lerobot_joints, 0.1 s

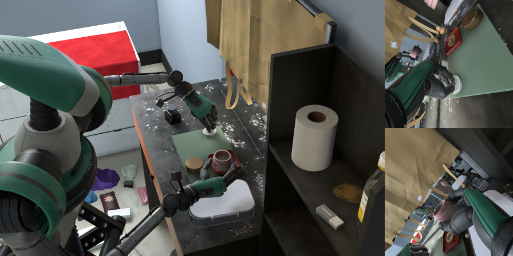R joints 20 0 -56 89 -57 -14 157, 450 249 137, 17 99 1, 99 -17 0, 53, tips 17 13 124, 24 81 125, 6 80 125, -10 43 56, -22 42 51. L joints -37 54 41 92 108 -53 -93, 375 550 39, 35 15 -92, -66 74 -13, 4, tips 15 -36 124, 24 -57 126, 6 -53 124, -10 -40 65, -21 -39 59. Torso joints 238. Camera 560 -886 1181, -13 77 -62, 99 14 -4
{"right_j1.pos": 20.3, "right_j2.pos": 0.0, "right_j3.pos": -55.9, "right_j4.pos": 89.0, "right_j5.pos": -57.0, "right_j6.pos": -14.0, "right_j7.pos": 157.1, "right_grip.pos": 55, "right_thumb_x.pos": 16.7, "right_thumb_y.pos": 12.6, "right_thumb_z.pos": 124.3, "right_index_x.pos": 23.7, "right_index_y.pos": 80.6, "right_index_z.pos": 125.4, "right_middle_x.pos": 5.9, "right_middle_y.pos": 80.2, "right_middle_z.pos": 125.3, "right_ring_x.pos": -10.2, "right_ring_y.pos": 43.1, "right_ring_z.pos": 55.9, "right_little_x.pos": -21.8, "right_little_y.pos": 41.6, "right_little_z.pos": 50.9, "left_j1.pos": -37.0, "left_j2.pos": 54.4, "left_j3.pos": 40.6, "left_j4.pos": 92.0, "left_j5.pos": 108.3, "left_j6.pos": -52.8, "left_j7.pos": -93.2, "left_grip.pos": 4, "left_thumb_x.pos": 14.5, "left_thumb_y.pos": -36.5, "left_thumb_z.pos": 124.1, "left_index_x.pos": 23.8, "left_index_y.pos": -57.4, "left_index_z.pos": 125.8, "left_middle_x.pos": 6.3, "left_middle_y.pos": -53.1, "left_middle_z.pos": 124.3, "left_ring_x.pos": -10.2, "left_ring_y.pos": -40.4, "left_ring_z.pos": 65.2, "left_little_x.pos": -21.2, "left_little_y.pos": -39.3, "left_little_z.pos": 58.5, "t1.pos": 238.1}

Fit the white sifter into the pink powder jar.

{"right_j1.pos": 20.1, "right_j2.pos": -0.1, "right_j3.pos": -55.8, "right_j4.pos": 88.8, "right_j5.pos": -57.2, "right_j6.pos": -13.9, "right_j7.pos": 157.2, "right_grip.pos": 39, "right_thumb_x.pos": 19.6, "right_thumb_y.pos": 53.6, "right_thumb_z.pos": 112.3, "right_index_x.pos": 21.5, "right_index_y.pos": 59.0, "right_index_z.pos": 121.0, "right_middle_x.pos": 5.6, "right_middle_y.pos": 62.6, "right_middle_z.pos": 120.1, "right_ring_x.pos": -10.4, "right_ring_y.pos": 43.4, "right_ring_z.pos": 55.8, "right_little_x.pos": -21.4, "right_little_y.pos": 41.6, "right_little_z.pos": 50.8, "left_j1.pos": -37.4, "left_j2.pos": 54.7, "left_j3.pos": 40.5, "left_j4.pos": 92.0, "left_j5.pos": 108.7, "left_j6.pos": -52.5, "left_j7.pos": -93.3, "left_grip.pos": 0, "left_thumb_x.pos": 15.5, "left_thumb_y.pos": -41.6, "left_thumb_z.pos": 122.7, "left_index_x.pos": 22.6, "left_index_y.pos": -52.1, "left_index_z.pos": 124.1, "left_middle_x.pos": 6.3, "left_middle_y.pos": -52.0, "left_middle_z.pos": 124.7, "left_ring_x.pos": -10.2, "left_ring_y.pos": -40.2, "left_ring_z.pos": 62.4, "left_little_x.pos": -21.2, "left_little_y.pos": -39.1, "left_little_z.pos": 55.6, "t1.pos": 238.6}
